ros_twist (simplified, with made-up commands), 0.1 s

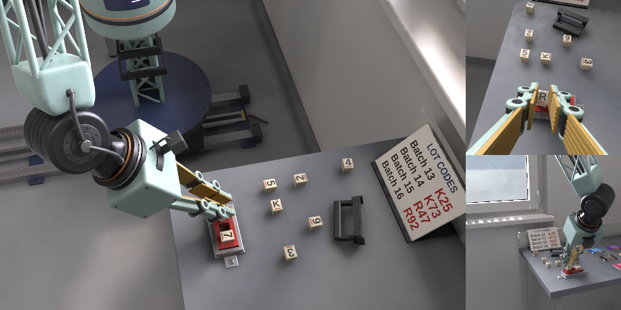R 858 121 75, 0 59 -81, 100 -1 0, 19. Camera 1249 53 836, -54 13 -83, 21 98 1

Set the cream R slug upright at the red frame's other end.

twist: {linear: {x: 0.005, y: -0.002, z: -0.016}, angular: {x: 0.00, y: 0.00, z: 0.00}}
gripper: {position: 0.013}
